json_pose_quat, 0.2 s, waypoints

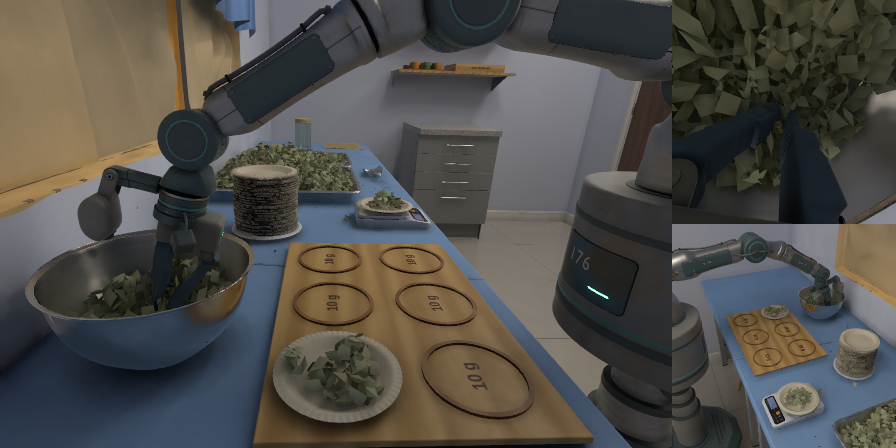R 839 27 39, 27 3 -96, 96 9 27, 6. Base. Camera 617 531 342, -6 -94 -33, -100 5 3
{"arm": {"position": [0.839, 0.027, 0.039], "rotation": [0.090, 0.668, 0.732, 0.100], "gripper": 0.006}, "base": [0.000, 0.000, 0.000]}

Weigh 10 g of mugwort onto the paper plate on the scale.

{"arm": {"position": [0.840, 0.029, 0.080], "rotation": [0.101, 0.666, 0.730, 0.112], "gripper": 0.008}}
